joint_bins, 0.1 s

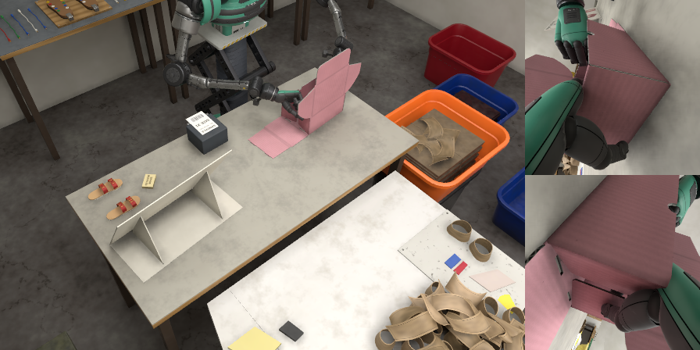R joints 6 31 -26 111 34 -27 -81, 522 -106 62, 90 -7 -43, 7 100 -2, 0, tips 16 39 124, 17 51 126, 6 45 62, -10 43 56, -22 42 51. L joints 38 49 -54 98 94 -36 -87, 502 95 38, 52 -22 -83, 11 98 -19, 39, tips 15 -22 124, 21 -80 125, 4 -72 125, -13 -72 121, -27 -74 110. Torso joints 286. Base. Camera 1417 -1198 1341, -47 45 -76, 69 72 1

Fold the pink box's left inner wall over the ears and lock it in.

131 129 128 129 133 119 130 0 128 125 129 128 131 129 128 128 128 128 128 128 128 128 128 128 129 128 130 127 128 130 93 128 127 128 128 128 128 128 130 128 128 130 128 128 129 128 128 128 128 128
